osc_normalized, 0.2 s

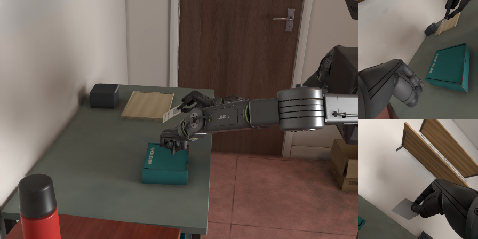R 621 -161 170, 87 3 -48, 48 2 88, 0, tips 14 33 104, 14 41 105, 5 38 52, -9 36 47, -18 35 43. L 616 129 150, 16 -14 -98, -77 61 -21, 0, tips 18 -37 68, 15 -39 104, 5 -37 63, -9 -34 56, -19 -32 50. Base. Camera 499 1276 787, 8 -91 -42, -100 -10 2

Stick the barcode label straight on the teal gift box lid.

[-0.099, 0.292, -0.033, 0.005, -0.032, -0.003, 0.99, 0.000, 0.000, 0.000, 0.000, 0.000, 0.000, 0.000, 0.000, 0.000, 0.000, 0.000, 0.000, 0.000, 0.000, 0.000, 0.052, -0.127, -0.042, -0.015, -0.018, -0.103, 1.00, 0.000, 0.000, 0.000, 0.000, 0.000, 0.000, 0.000, 0.000, 0.000, 0.000, 0.000, 0.000, 0.000, 0.000, 0.000, 0.000, 0.000, 0.000]
